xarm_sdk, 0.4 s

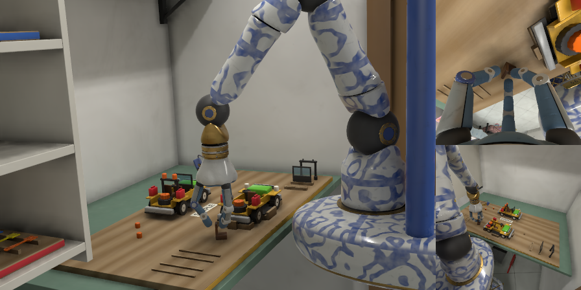R 368 161 58, 0 -1 -100, -90 -44 0, 18, tips 0 -25 146, 12 7 147, -12 7 146. Base. Camera -203 1212 471, 46 -86 -20, -89 -46 -6
arm.set_servo_cartesian([368.1, 160.6, 58.3, -180.0, -0.4, -63.9])
arm.set_gripper_position(110)
arm.move_thumb(0.0, -24.7, 146.5)
arm.move_index(11.5, 6.5, 146.7)
arm.move_middle(-11.7, 7.1, 146.4)
base.move(0.0, 0.0, 0.0)

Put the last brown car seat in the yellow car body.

arm.set_servo_cartesian([368.1, 160.6, 43.6, -180.0, -0.4, -63.9])
arm.set_gripper_position(111)
arm.move_thumb(0.0, -25.0, 146.2)
arm.move_index(11.5, 6.4, 146.8)
arm.move_middle(-11.6, 7.1, 146.4)
base.move(0.1, 0.1, 0.0)
